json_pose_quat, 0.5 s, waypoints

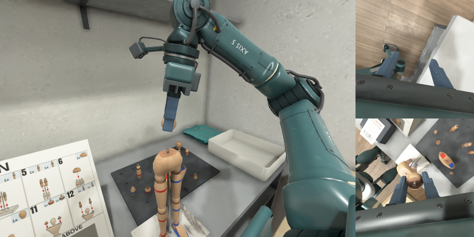R 343 -236 347, 11 16 -98, 82 -57 -1, 32. L 182 511 101, 1 0 -100, 99 10 1, 66. Base. Head -40 20. Camera 100 -60 464, 72 -60 -34, -64 -77 0
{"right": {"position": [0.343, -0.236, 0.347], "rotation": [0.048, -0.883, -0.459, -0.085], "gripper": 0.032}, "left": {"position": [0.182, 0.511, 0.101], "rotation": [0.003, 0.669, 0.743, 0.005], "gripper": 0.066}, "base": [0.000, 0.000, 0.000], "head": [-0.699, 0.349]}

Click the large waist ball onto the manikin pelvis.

{"right": {"position": [0.315, -0.228, 0.328], "rotation": [0.045, -0.906, -0.411, -0.087], "gripper": 0.000}, "left": {"rotation": [0.004, 0.667, 0.745, 0.003]}, "head": [-0.699, 0.350]}
